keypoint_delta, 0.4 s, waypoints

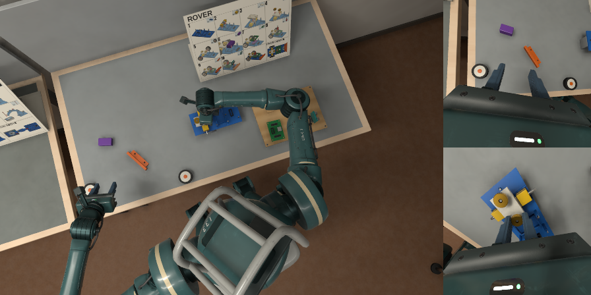R -51 1122 321, 1 100 0, 6 0 100, 22. L -410 1034 39, -6 79 62, 100 0 9, 50. Base. Camera 2008, 0 99 17, 100 0 0

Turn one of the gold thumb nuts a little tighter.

R500499501478501518522501477 L500500500 B500500500
